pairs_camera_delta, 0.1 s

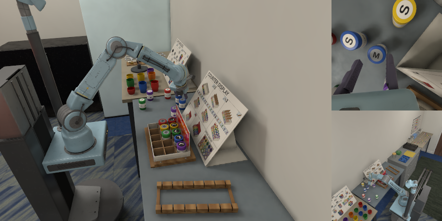R 115 -81 1275, 28 60 75, 82 26 -51, 53. Base. Camera 694, -4 -85 -52

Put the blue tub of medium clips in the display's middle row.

position x=+0 y=+3 z=+2 rotation rx=+0.0 ry=+0.1 rz=-0.3
